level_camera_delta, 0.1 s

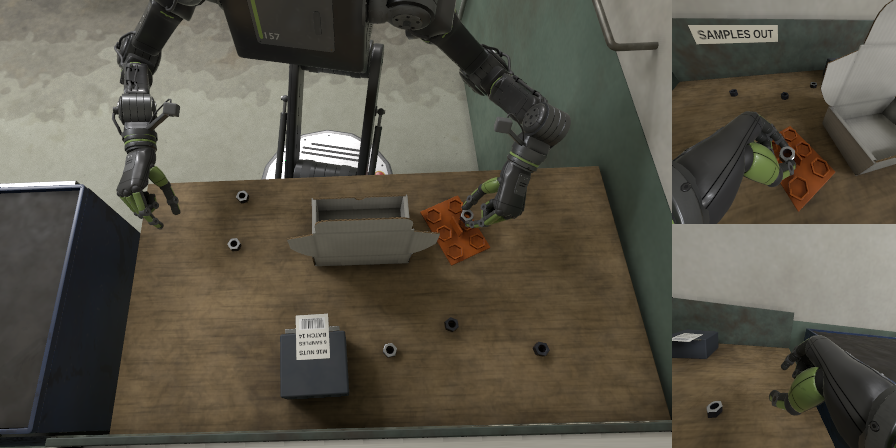R -369 823 375, 41 69 -60, -33 -50 -80, 22, tips 15 21 125, 15 72 125, 6 43 74, -10 40 66, -22 39 60. L 241 871 390, -60 80 -5, -8 -1 100, 8, tips 15 -31 124, 15 -65 125, 7 -44 66, -10 -40 58, -21 -41 53. Base. Camera 1774, -3 92 39, 100 4 0

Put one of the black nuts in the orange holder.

R500500500t500500500i500500500m500500501r500500500l500500500 L516497475499475499492t501488496i502513496m500500498r500499498l500499499
